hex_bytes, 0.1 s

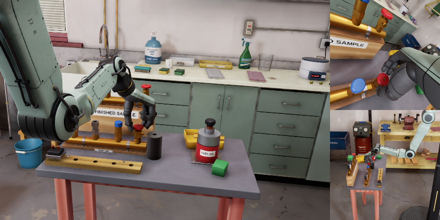R -79 421 986, 0 100 0, 74 0 67, 46, tips 21 25 148, 30 90 150, 8 90 150, -13 48 80. Base. Camera 530, 2 34 94, 100 -5 0

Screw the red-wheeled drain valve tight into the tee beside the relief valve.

7FE8008058008008009847F67F3806800800800800800800800800800800800800
